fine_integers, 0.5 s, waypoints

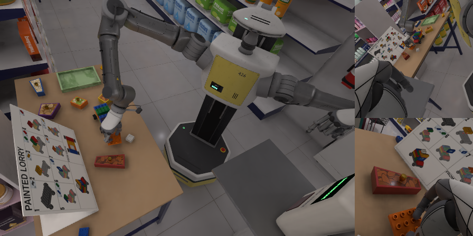R 576 -349 43, 1 0 -100, 100 -4 1, 13, tips 16 31 122, 18 71 124, 7 48 71, -11 45 64. L 270 398 378, 0 1 -100, -42 91 1, 55, tips 11 -2 134, 16 -100 136, 7 -47 80, -11 -44 71. Base. Camera 923 55 867, -60 -20 -77, -49 86 16
57580,-34864,4311,22583,21791,71,1268,1639,3053,12210,1776,7063,12359,680,4819,7116,-1070,4493,6367,27045,39755,37838,6770,-30669,-94,5503,1064,-198,13378,1618,-9974,13555,662,-4669,8024,-1106,-4384,7127,0,0,0

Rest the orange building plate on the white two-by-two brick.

56712,-34008,5037,22588,21806,63,0,1673,3529,12056,1841,6642,12179,681,4771,7149,-1068,4495,6359,27065,39748,37834,6772,-30677,-96,5488,1022,-268,13378,1621,-9970,13557,660,-4669,8032,-1108,-4414,7049,-11,6,-1
